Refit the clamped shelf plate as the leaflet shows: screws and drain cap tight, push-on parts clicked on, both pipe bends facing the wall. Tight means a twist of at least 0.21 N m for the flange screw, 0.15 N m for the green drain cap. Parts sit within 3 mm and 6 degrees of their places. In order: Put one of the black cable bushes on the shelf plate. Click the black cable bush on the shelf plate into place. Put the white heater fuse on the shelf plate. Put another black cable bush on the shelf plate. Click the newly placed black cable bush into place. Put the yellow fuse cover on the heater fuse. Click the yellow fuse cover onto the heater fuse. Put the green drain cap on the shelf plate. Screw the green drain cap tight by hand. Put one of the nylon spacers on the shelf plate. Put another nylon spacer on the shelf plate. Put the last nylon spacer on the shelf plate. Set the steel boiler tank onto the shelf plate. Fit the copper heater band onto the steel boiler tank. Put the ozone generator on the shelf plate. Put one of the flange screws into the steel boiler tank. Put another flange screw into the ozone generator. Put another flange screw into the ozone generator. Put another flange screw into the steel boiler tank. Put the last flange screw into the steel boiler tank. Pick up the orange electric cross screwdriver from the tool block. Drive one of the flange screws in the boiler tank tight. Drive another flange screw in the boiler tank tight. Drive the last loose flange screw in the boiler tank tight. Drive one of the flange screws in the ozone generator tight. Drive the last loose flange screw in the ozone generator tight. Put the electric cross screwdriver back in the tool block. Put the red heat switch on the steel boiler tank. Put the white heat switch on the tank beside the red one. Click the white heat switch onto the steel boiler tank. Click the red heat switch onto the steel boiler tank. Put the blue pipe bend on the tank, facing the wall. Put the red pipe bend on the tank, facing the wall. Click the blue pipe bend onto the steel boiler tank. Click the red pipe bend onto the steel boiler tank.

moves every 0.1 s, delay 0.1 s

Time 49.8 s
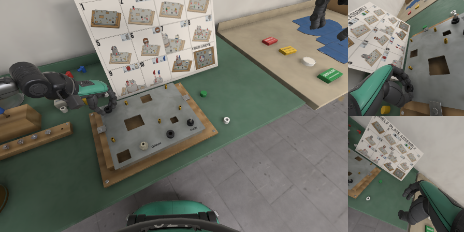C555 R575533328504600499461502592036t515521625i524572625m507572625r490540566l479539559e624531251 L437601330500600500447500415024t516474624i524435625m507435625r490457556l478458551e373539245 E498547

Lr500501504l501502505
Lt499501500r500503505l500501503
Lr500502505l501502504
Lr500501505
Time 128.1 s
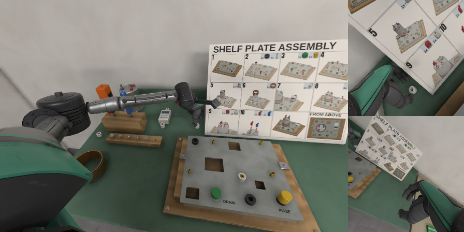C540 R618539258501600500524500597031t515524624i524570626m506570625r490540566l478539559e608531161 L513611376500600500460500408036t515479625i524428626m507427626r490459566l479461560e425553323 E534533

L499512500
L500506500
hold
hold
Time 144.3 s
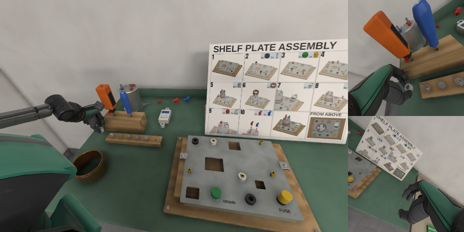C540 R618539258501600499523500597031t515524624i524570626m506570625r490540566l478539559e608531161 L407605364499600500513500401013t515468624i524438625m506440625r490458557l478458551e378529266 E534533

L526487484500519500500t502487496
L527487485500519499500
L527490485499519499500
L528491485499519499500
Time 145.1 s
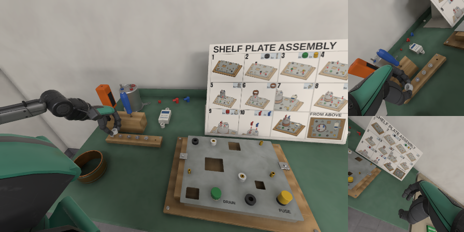C540 R618539258501600499523500597031t515524624i524570626m506570625r490540566l478539559e608531161 L431596351499600501458500409013t515468624i524438626m506440625r490457556l478458551e378525260 E534533

L530499484499519499500e500503506
L530500483500519500500e501503508
L529500483500519500500e500504508
L529500483500519499500
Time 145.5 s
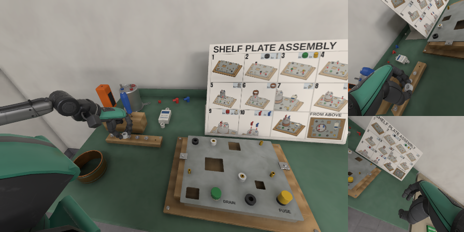C540 R618539258501600499523500597031t515524624i524570626m506570625r490540566l478539559e608531161 L443596344499600500434500425013t515468624i524438626m506440625r490457556l478458551e378526262 E534533

L529500484500519499500
L530500483499519500500
L530500484499519500500
L530500483500519500500
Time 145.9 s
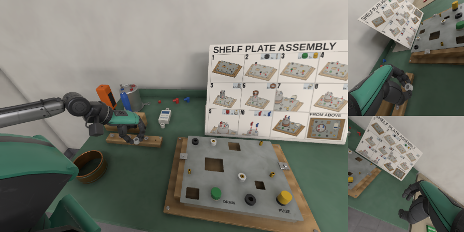C540 R618540258501600500523500597031t515524624i524570626m506570625r490540566l478539559e608531161 L456596337500600500416500446013t515468624i524438626m506440625r490457556l478458551e379528267 E534533

L530500483500519500500
L529499483500519500500
L529499484500518500500e507509524
L530500483499518499500
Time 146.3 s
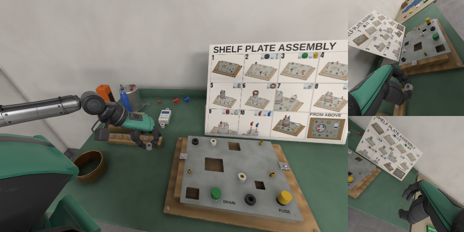C540 R618540258501600499524500597031t515524624i524570626m506570625r490540566l478539559e608531161 L469596330499600500404499472013t515468624i524438626m506440625r490457556l478458551e381530277 E534533

L530500483499519499500
L529499483500519500500
L529500483500519500500
L530500483500519500500
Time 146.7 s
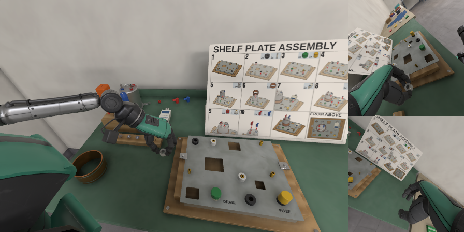C540 R618539258501600499524500597031t515524624i524570626m506570625r490540566l478539559e608531161 L481596323500600500400500499013t515468624i524438626m506440625r490457556l478458551e385533288 E534533

L530500484500519499500
L529500484500518499500
L526500485500517500500
L521501487500514500500
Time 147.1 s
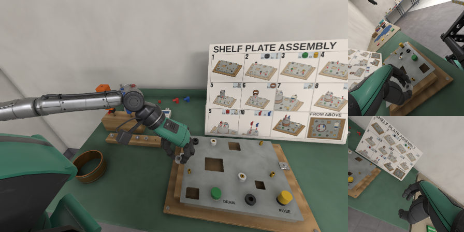C540 R618539258501600499524500597031t515524624i524570626m506570625r490540566l478539559e608531161 L494596317500600500404500527013t515468624i524438626m506440625r490457556l478458551e393536301 E534533

L514505492500509500500
L507509496500504500500
L502507498
hold
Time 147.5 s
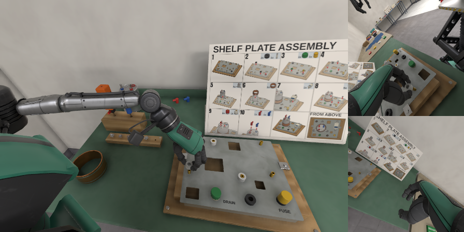C540 R618539258501600499523500597031t515524624i524570626m506570625r490540566l478539559e608531161 L501598313500600500409499540013t515468624i524438626m506440625r490457556l478458551e400538309 E534533

hold
L500500500
hold
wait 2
L499501498504500497500
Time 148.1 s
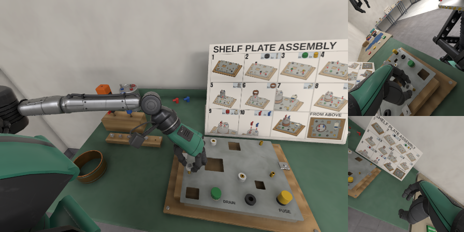C540 R618539258501600499523500597031t515524624i524570626m506570625r490540566l478539559e608531161 L501599313500600500409500540013t515468624i524438626m506440625r490457556l478458551e400539309 E534533

L497504497509500495500
L496505496512500494500
L497505495512500494500
L499504496509500496500
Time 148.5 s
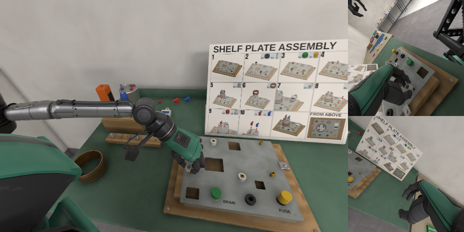C540 R618539258501600499523500597031t515524624i524570626m506570625r490540566l478539559e608531161 L500600312506599513409500540013t515468624i524438626m506440625r490457556l478458551e396538305 E534533

L500503498
L500503501
L501502502
L501501502
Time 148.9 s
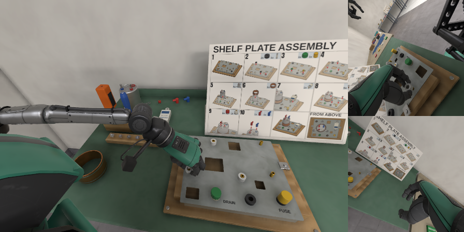C540 R618539258501600499523500597031t515524624i524570626m506570625r490540566l478539559e608531161 L500602312508598519408500540013t515468624i524438626m506440625r490457556l478458551e394537303 E534533

L501500502
L501500502499500500500
L501500503498500501500
L501500503496500502500
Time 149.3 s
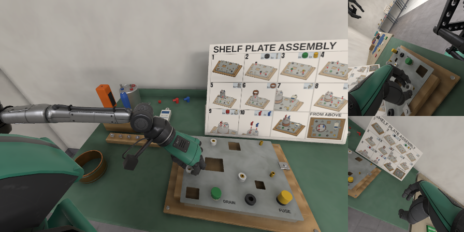C540 R618539258501600500523500597031t515524624i524570626m506570625r490540566l478539559e608531162 L501602313508598518408500540013t516468624i524438626m506440625r490457556l478458551e395538304 E534533

L502500503493500503500
L502501504490500504500
L501501503489500505500
L500503501492500504500
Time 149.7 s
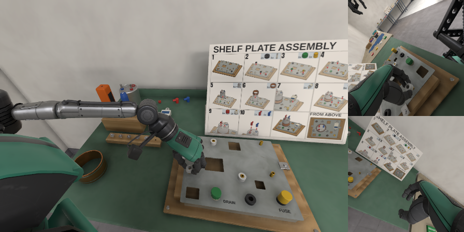C540 R618539258501600500523500597031t515524624i524570626m506570625r490540566l478539559e608531162 L501602313504600507409501540013t516467624i524438626m506440625r490457556l478458551e398539307 E534533

L500504500495500502500
L500505500
L500505500
L500505500
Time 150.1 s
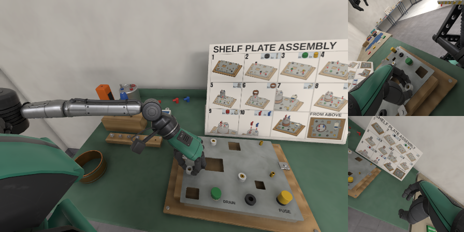C540 R618539258501600499523500597031t515524624i524570626m506570625r490540566l478539559e608531161 L501604313501600500409501540013t516467624i524438626m506440625r490457556l478458551e400540309 E534533

L500504499
L500503499
hold
hold
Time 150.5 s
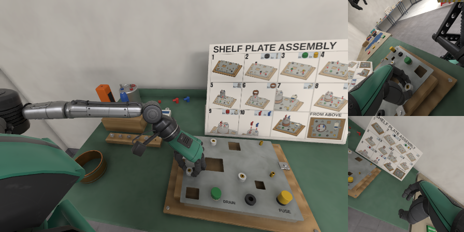C540 R618539258501600499524500597031t515524624i524570626m506570625r490540566l478539559e608531161 L501606313501600500408501540013t516468624i524438626m506440625r490457556l478458551e400540309 E534533

Lt501489497i499508497m500504499
Lt500495499i500504499m500502500
Lt500501500i500499500m500499500
hold
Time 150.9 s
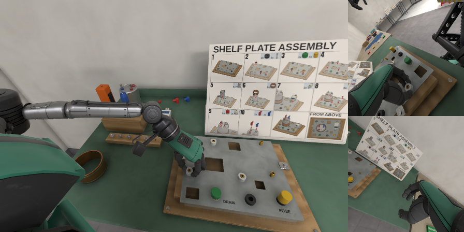C540 R618539258501600499523500597031t515524624i524570626m506570625r490540566l478539559e608531161 L501606313501600500408501540014t516468624i524438626m506440625r490457556l478458551e400540309 E534533

Lt500501500i499498500m500498500
Lt500502500i500497500m500497500
Lt500504500i500496500m500496500
Lt500506500i500494500m500493500r500500503l500501504
Lm500494500r500501504l500501503
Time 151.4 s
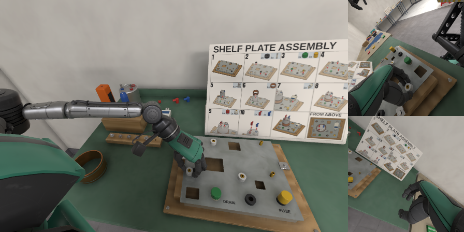C540 R618539258501600499523500597031t515524624i524570626m506570625r490540566l478539559e608531161 L501606313501600500408501540021t515471624i524434626m506436625r490457556l478458551e400540309 E534533

Lr500502507l501502506
Lr500501504l500501503
Lr500499503l500500503
Lr500500502l500500502
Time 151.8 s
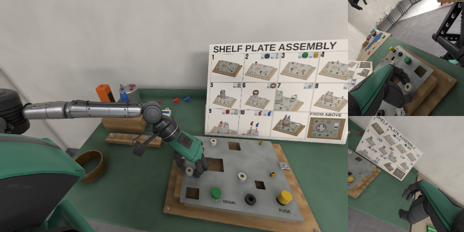C540 R618539258501600499523500597031t515524624i524570626m506570625r490540566l478539559e608531161 L501606313501600500408501540030t515476624i524430626m506431625r490459562l478461557e400540309 E534533

L500492500r500500502l501501502
L500481501l501500501
L495475508r500501501l501500501
L488477519r500501501
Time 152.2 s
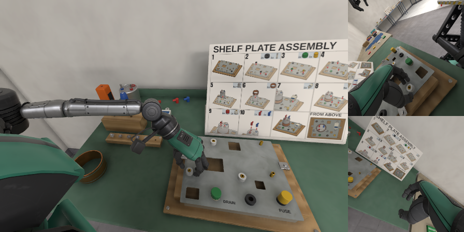C540 R618539258501600499523500597031t515524624i524570626m506570625r490540566l478539559e608531161 L501602313501600500408501540031t515476624i524430626m506430625r490459565l479461559e400539308 E534533

L482487527r500501501
L481499530
L486509523
L494513511500500501500
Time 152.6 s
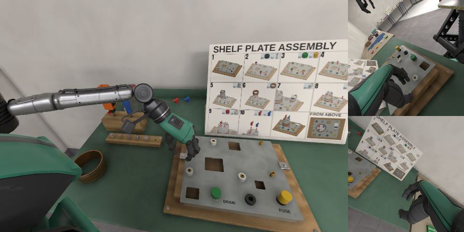C540 R618539258501600500523500597031t515524624i524570626m506570625r490540566l478539559e608531161 L494596323501600500409501540031t515476624i524430626m506430625r490460566l479461559e397537306 E534533

L499511502
hold
hold
hold
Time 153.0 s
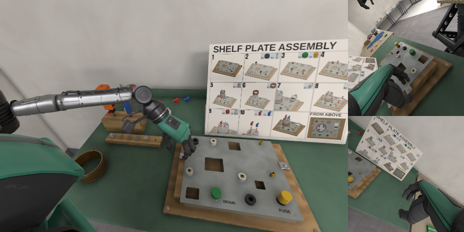C540 R618539258501600499524500597031t515524624i524570626m506570625r490540566l478539559e608531161 L493601326501600500409501540031t515476624i524430626m506430625r490460566l479461559e397538306 E534533

Lt500501500i500499500
Lt499510502i500487500m500494501r500500503
Lt499530500i500467496m500480500r499498517l501503507
Lt499547491i498451486m499456492r497469544l498489534
Lt499546482i497457483m498451485r496427541l493453544
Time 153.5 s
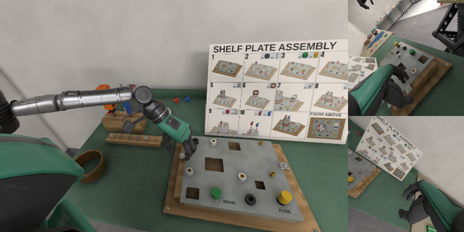C540 R618539258501600499523500597031t515524624i524570626m506570625r490540566l478539559e608531161 L493601326501600500409500540054t514488626i524415626m506422626r490461572l479462561e397538306 E534533

Lt500531482i498474486r498420518l489417517
Li499489492m498484491r501446496l492427489
Lt501505495m499492495
Lt501502498r500489495l500489489
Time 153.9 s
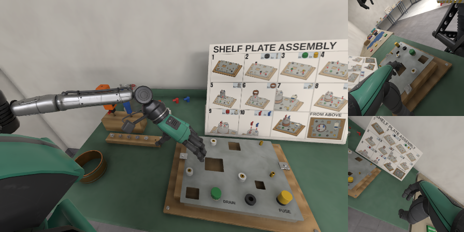C540 R618539258501600499523500597031t515524624i524570626m506570625r490540566l478539559e608531161 L493600326501600500409500540096t514535608i521371608m504374611r487380610l469386595e397538306 E534533

L498499503500499500500t501495505i500504504m500504504r500499502l503505505
L495497513500496500500t500489509i500510509m500512509r500507507l503510510
L491495524500491500500t500489509i500512510m500513510r500512509
L487493535500487500500t500490506i500507505m500505504r500506504l501504503
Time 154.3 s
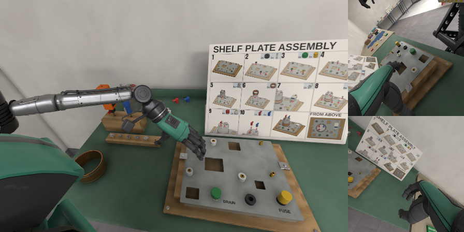C540 R618539258501600500523500597031t515524624i524570626m506570625r490540566l478539559e608531161 L492600328500600500408500538096t515531611i521374611m504376614r488375610l471382591e397538306 E534533

L484492542500484500500t500495503i500505503m500502501r500504503l500502502
L482491547500482500500t500502499i500503501m500501500
L482491548500481500500t500506496i500503502m500503502
L482491549500481500500t500501500
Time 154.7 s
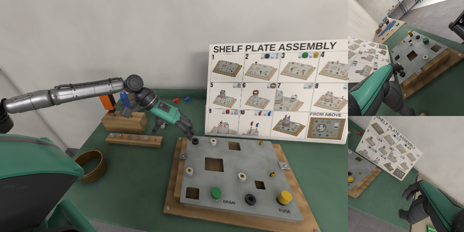C540 R618539258501600500523500597031t515524624i524570626m506570625r490540566l478539559e608531161 L485597344501600500401501517096t515523617i521383617m504382618r488383616l472387596e395537304 E534533

L482491549500481500500t500496502i500499500m500499500
L482490549501481500500t500494503i500502501m500501500
L482490549501481500500t500499500i500501500
L482491548501481501500t500499500m500501500
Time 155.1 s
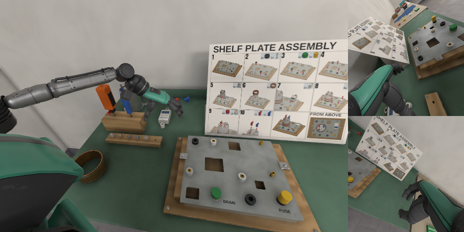C540 R618539258501600500523500597031t515524624i524570626m506570625r490540566l478539559e608531161 L477593365501600499401501489096t515522618i521384618m504384620r488384617l472387596e396537305 E534533

L482491548500481501500t500496502i500502501m500501501e509498511
L482491548500481500500t500499500i500499500m500499500
L481489548501482500500t500502500
L478490544501482501500t500502499i500499500
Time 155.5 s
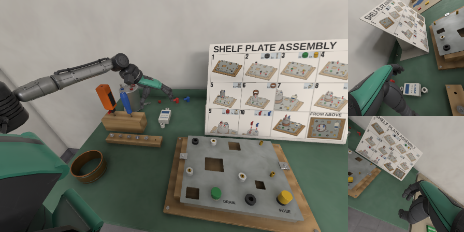C540 R618539258501600499524500597031t515524624i524570626m506570625r490540566l478539559e608531161 L469589386502600499408501462096t515519619i521386619m504385620r488384617l472387596e401537310 E534533

L474487542501481501500
L470486538501481500500
L466485534501481500500
L462483530501481501500
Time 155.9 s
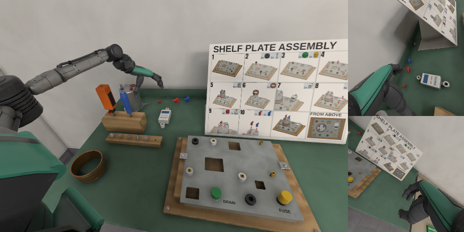C540 R618539258501600500524500597031t515524624i524570626m506570625r490540566l478539559e608531161 L458584403502600499421501438096t515521618i521385619m504384620r488384617l472387596e406536314 E534533

L460482528500481501500
L458482527500481501500
L460483526501482501500
L464485523501484501500
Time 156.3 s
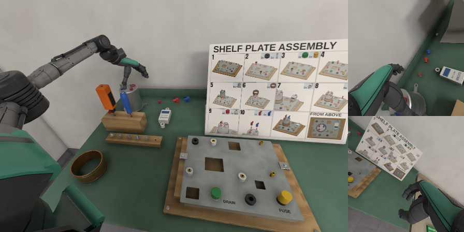C540 R618539258501600500523500597031t515524624i524570626m506570625r490540566l478539559e608531161 L441577415501600499442500419096t515521618i521385619m504384620r488384617l472387596e409535316 E534533

L472491518500487500500e513491509
L483501511500492500500e508495504
L493507505
L499507502
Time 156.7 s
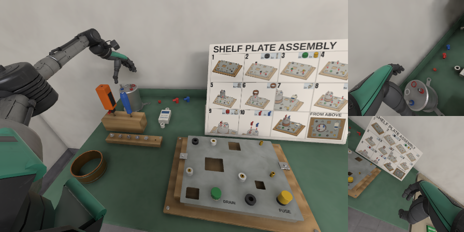C540 R618539258501600500523500597031t515524624i524570626m506570625r490540566l478539559e608531161 L429573423502600499458500409096t515521618i521385619m504384620r488384617l472387596e413533319 E534533

L500502501
hold
hold
L500511498501500501500
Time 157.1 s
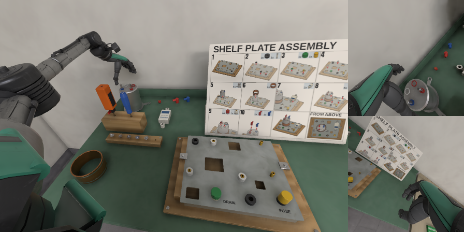C540 R618539258501600499524500597031t515524624i524570626m506570625r490540566l478539559e608531161 L429575423502600500458500409096t515521618i521385619m504384620r488384617l472387596e414533320 E534533

L500523497501499501500
L499531498
L499532499
L500527500
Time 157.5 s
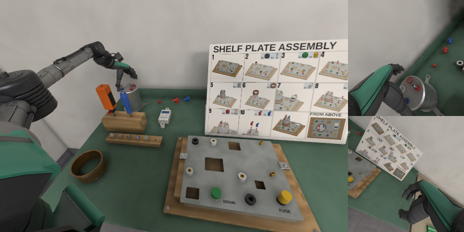C540 R618539258501600500523500597031t515524624i524570626m506570625r490540566l478539559e608531161 L428585423500600501459501409096t515521618i521385619m504384620r488384617l472387596e412536318 E534533

L500519500
L500510500
hold
hold
